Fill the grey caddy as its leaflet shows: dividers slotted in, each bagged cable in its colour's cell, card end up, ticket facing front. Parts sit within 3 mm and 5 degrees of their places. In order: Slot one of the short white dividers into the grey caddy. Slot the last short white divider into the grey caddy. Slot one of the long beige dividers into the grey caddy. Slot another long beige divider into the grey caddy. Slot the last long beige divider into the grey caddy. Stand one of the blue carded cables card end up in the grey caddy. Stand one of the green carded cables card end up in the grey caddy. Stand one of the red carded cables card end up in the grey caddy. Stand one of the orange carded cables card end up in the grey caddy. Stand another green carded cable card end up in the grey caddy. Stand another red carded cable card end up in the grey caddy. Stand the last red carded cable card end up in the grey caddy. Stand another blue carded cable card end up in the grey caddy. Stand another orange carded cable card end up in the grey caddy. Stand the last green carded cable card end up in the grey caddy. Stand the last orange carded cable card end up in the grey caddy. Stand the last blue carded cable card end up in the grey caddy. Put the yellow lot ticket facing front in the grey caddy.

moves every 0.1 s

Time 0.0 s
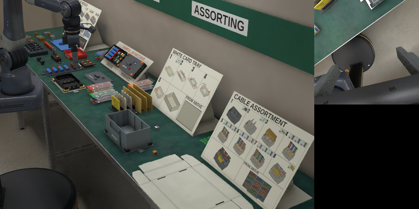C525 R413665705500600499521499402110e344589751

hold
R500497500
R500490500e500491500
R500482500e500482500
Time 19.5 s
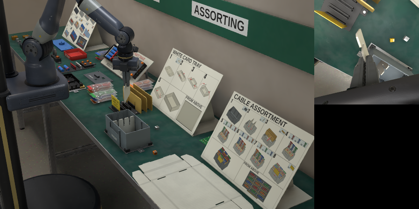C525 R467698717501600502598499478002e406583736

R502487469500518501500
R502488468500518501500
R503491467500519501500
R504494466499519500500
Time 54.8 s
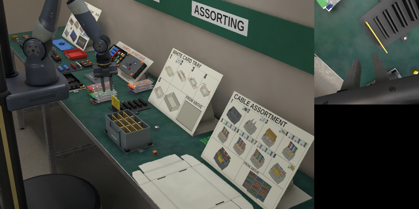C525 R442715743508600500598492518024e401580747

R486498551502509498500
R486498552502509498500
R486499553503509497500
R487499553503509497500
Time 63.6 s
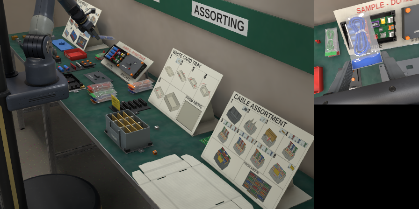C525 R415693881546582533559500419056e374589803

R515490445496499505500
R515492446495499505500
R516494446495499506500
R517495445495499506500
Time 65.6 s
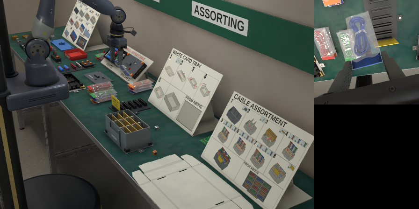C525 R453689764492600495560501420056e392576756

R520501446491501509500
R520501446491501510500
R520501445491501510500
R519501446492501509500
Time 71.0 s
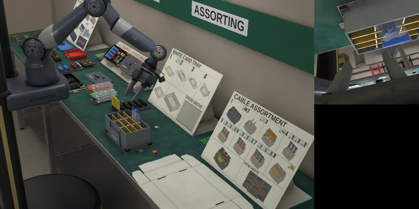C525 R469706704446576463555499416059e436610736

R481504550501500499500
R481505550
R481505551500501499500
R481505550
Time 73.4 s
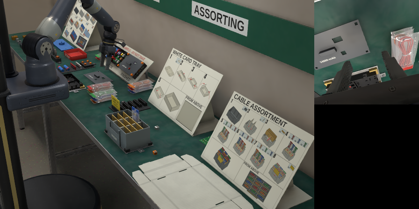C525 R428723839482597483552495415059e406602804

R485506551508500488500
R485505551509501487500
R486505551509501486500
R485505551510500486500
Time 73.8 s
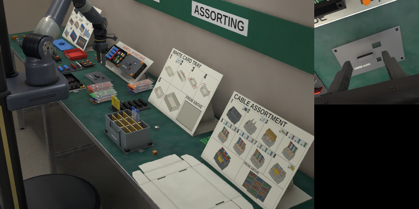C525 R421726862501600495550495414059e396605813

R485505550510500486500
R485504551510501485500
R484504551510501484500
R484503549510500484500
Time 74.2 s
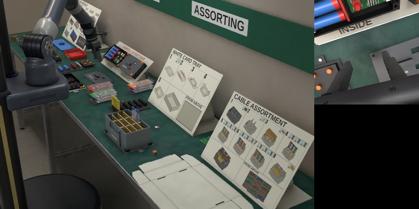C525 R414728885524597509548496412059e385610822

R483503550511500484500
R483503551511501484500
R482503550510501484500
R482502549510500484500
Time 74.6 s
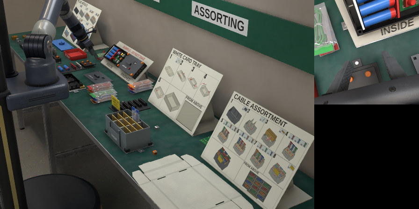C525 R407730908546586522547498412059e374621831

R481501549510500484500
R483501545510501485500
R485501540509501486500
R490502531507500488500
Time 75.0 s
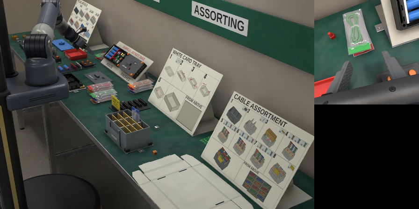C525 R399731927563571532545500411059e363638838

R499503518505500492500
R503503507
R503501501
hold
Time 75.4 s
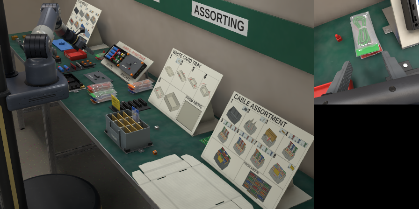C525 R399732930566567534545500411059e361645840

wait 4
R501499498
hold
hold
hold
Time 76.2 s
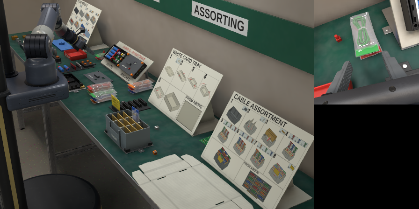C525 R400732930566567534545500411059e361645840

R506505502500500499507
R512511505
R514513505
R513512505
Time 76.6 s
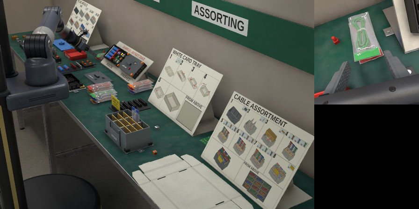C525 R404736932567567533545499411066e363651841

R512511505
R511510505
R506505502
hold
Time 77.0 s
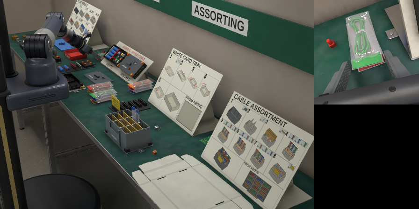C525 R408740934567567533545499411066e366658841

hold
R500499499
hold
R500499499500500500488
hold
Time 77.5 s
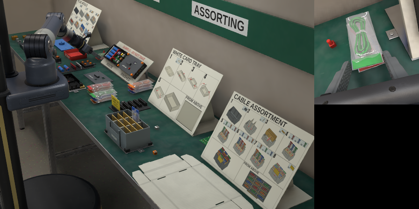C525 R408740934567567533545499411057e366658841

hold
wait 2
R500499498500500500497
hold
R500499499
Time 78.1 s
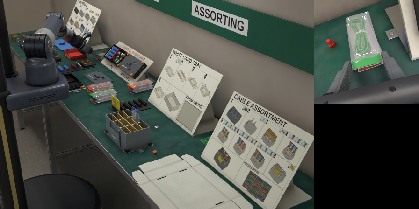C525 R408740934567567533545499411056e366658841

hold
hold
R500486498
R500471498
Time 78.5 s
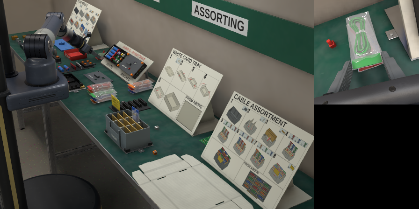C525 R408738934567567533545499411056e366656841

R500456495499501500500
R501451489497502499500
R502449482497502499500
R504451475497502499500
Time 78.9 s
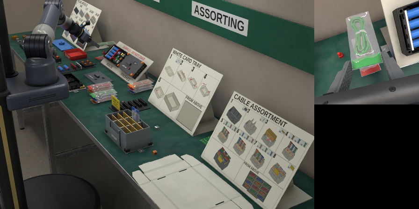C525 R409718930568567530544496410056e366637838

R507456467498502499500
R509462461497502499500
R510466456497502500500
R511472453497502500500
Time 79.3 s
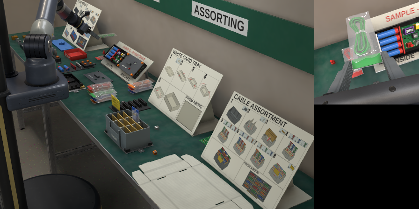C525 R412702914569567526542493409056e367615828

R513475450497502500500
R514478449497502500500
R514481449496502500500
R514484449496502500500
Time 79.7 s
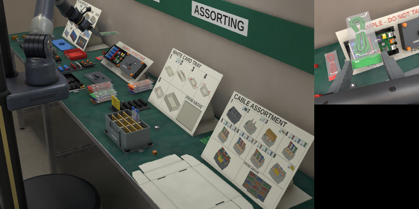C525 R417692892569569522540488409056e369598814

R515485448496502501500
R516486447495502501500
R517487447494502501500
R516488447494502502500
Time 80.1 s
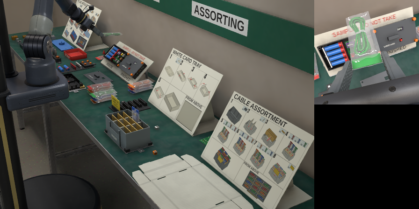C525 R424686870569571515538482409056e372586800

R516489447494503502500
R517489447494503502500
R517490447493503502500
R517490446492503503500
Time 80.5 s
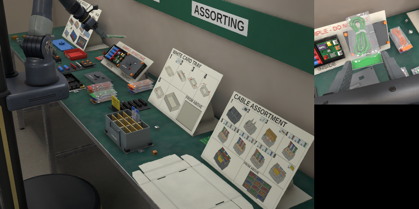C525 R430682850567574508536477410056e373579785

R517491447492503503500
R518491446492503503500
R517492446491503504500
R517492446490503505500
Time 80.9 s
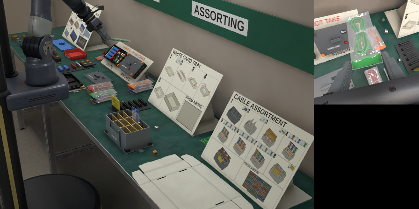C525 R437678826563577496534468412056e373574772

R517493446490503505500
R517493446490504505500
R517493446490504506500
R518493446489504507500
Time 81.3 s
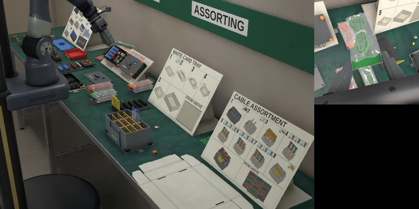C525 R445675800555581480533457416056e372572762

R518493447489504508500
R517493447489504508500
R517494447490504508500
R517495447490504509500
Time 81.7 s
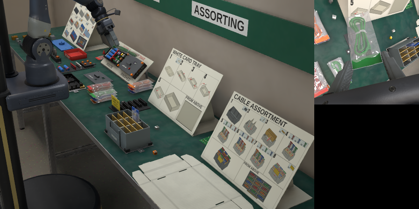C525 R452672776543583465535449421056e373572758

R517495447490504510500
R518495447490504511500
R518495447490504512500
R517495447491505512500
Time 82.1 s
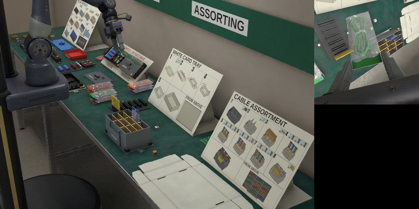C525 R459670753526583451540445427056e380573757

R517496448492505512500
R517497447493505513500
R518498447494505514500
R518499448495506514500
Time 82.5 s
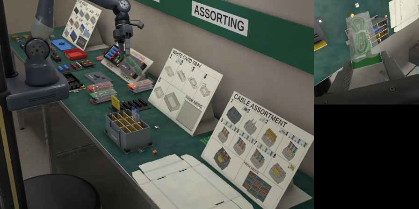C525 R466669730505581442545447429056e392576754

R517500449496506514500
R517500448497506515500
R517501449499506515500
R516503451501506514500
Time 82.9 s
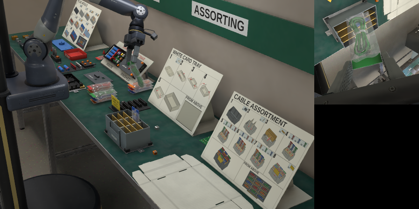C525 R473669708481578441550455426056e409584747

R516506451503506514500
R516507453504506514500
R515510456505505513500
R513512461506505511500
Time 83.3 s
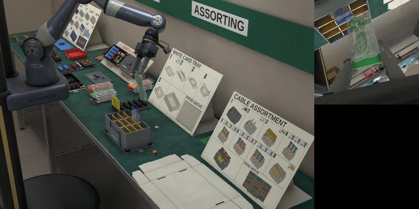C525 R479673687460576449551472418056e426598736

R511515465507505510500
R510518470507504509500
R508522476508503508500
R505525483508503507500
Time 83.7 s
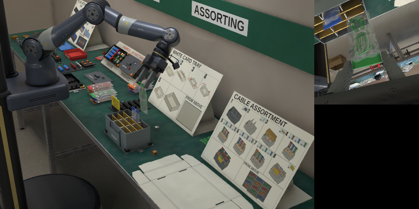C525 R484681674446575461548489413056e438618724

R502526490507503505500
R500524496506502504500
R499514499
hold
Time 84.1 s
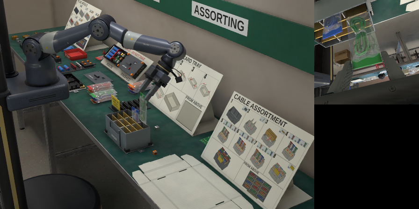C525 R485691670440574470545500411056e443631719

hold
hold
hold
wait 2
R498499501
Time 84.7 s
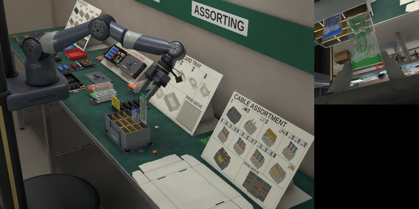C525 R485691671440574470545500411056e443631719

hold
hold
hold
R498504501
R498509502500500499500
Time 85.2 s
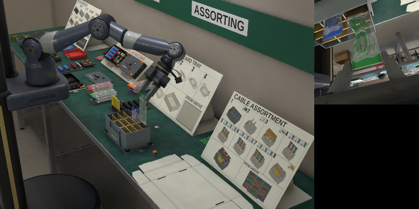C525 R484691671440574470545500411056e442630719

R499514501
R499517500501500500500
R499523499
R500527499
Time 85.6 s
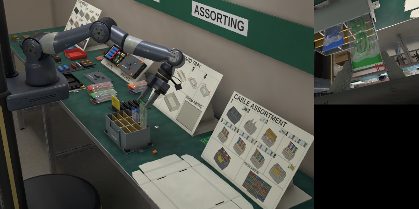C525 R484701671440574470545501411056e443634719

R499527500
R499523500501500500500
R499520500
R499516500
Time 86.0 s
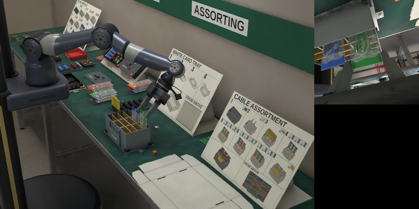C525 R484711671440574471545502411056e445640718

R499511501
R499506501
R499503501
hold
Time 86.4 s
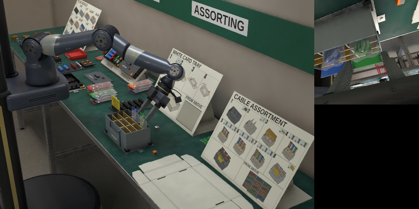C525 R484714671440575471545501411056e446642718

R499499500
hold
R499499500500500500503
hold
hold
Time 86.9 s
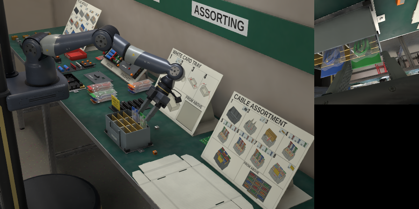C525 R484714671440574471545501411059e446642718

hold
R499497501
R499489501
R499480501
R499477502
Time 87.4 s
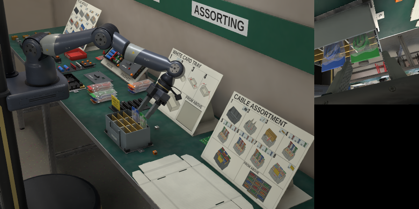C525 R484710671440575471545501411059e445639718

R498480506
R495490519500500499500
R493499534
R491503545
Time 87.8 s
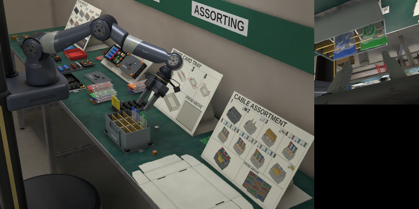C525 R483705679441575471545501411059e444630722

R489504551501500499500
R487504552
R486504552501501499500
R485504553
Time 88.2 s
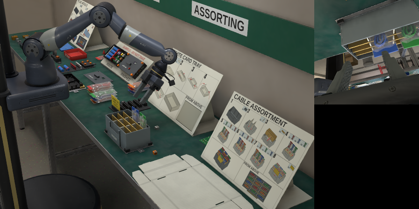C525 R479708702442576471545501411059e442619734

R484504552501501499500
R484504551
R484503551502500499500
R483503552502500498500
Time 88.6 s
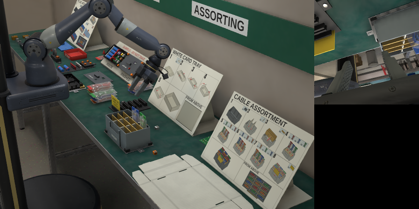C525 R472710725443577472545501411059e439612746

R482503550
R482504550502501498500
R482504550
R481503550502500497500
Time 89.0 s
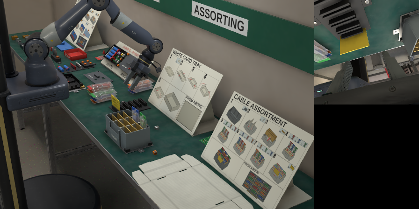C525 R465712747445579474545502411059e435608757

R480504551503500496500
R480503550503500496500
R480504550503500496500
R480504550503501495500
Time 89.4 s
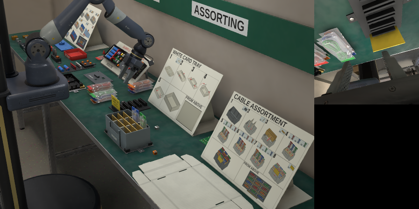C525 R458713767449583476545502411059e430603769

R479504550504501495500
R480504549504500494500
R479505549504500494500
R479505549505500493500
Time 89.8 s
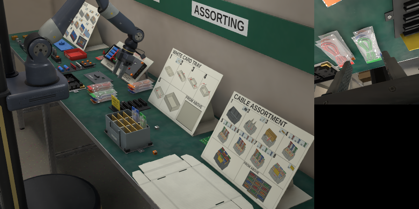C525 R448716792457588481545502411059e423600780

R480504549505500492500
R479504549505500492500
R479505549506500491500
R479505549506499491500
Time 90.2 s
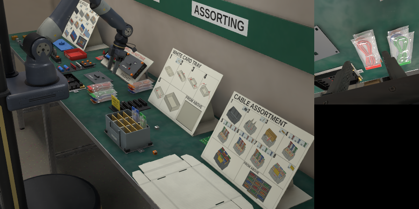C525 R439718814469594487546503411059e414598789

R479505549506499490500
R480506549507500489500
R480506548507500489500
R481506548507499489500
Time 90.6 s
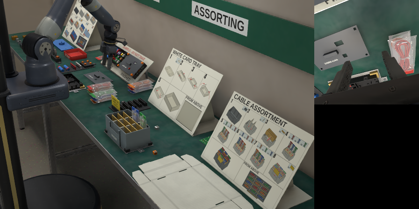C525 R431721836485599495547503412059e405597799

R481506549507499488500
R481506548507499487500
R480505549508499487500
R481505549509499487500
